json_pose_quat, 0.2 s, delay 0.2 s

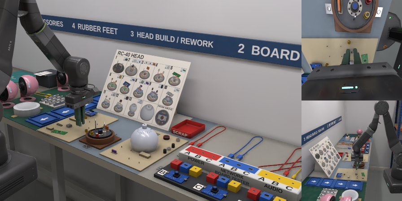R 421 -116 48, -1 0 -100, -100 5 1, 11. Base. Camera -630 -959 596, 84 43 -33, 45 -89 1
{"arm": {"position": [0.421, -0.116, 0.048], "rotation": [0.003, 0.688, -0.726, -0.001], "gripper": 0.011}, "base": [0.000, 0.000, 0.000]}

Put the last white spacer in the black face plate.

{"arm": {"position": [0.407, -0.182, 0.111], "rotation": [0.001, 0.698, -0.716, -0.001], "gripper": 0.008}}
